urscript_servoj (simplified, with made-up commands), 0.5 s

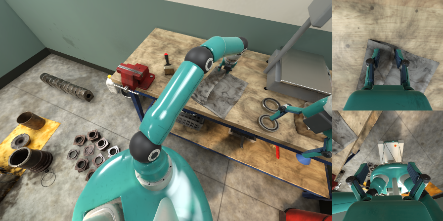R joints -43 37 63 -14 94 44, 435 54 263, 0 0 -100, 0 -100 0, 96. L joints 22 48 54 -34 52 37, 644 516 32, 28 28 -92, 72 -70 0, 40. Torso joints 535. Camera 85 63 595, 18 47 -86, 93 -36 0
right: servoj([-0.7567, 0.6385, 1.0988, -0.2522, 1.6477, 0.7687])
right: rq_move(0)
left: servoj([0.3769, 0.8346, 0.9474, -0.5937, 0.9007, 0.6380])
left: rq_move(149)
set_torso([0.535])

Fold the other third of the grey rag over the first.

right: servoj([-0.7566, 0.6379, 1.0997, -0.2522, 1.6473, 0.7686])
left: servoj([0.3358, 0.8763, 0.8837, -0.6060, 0.9301, 0.6690])
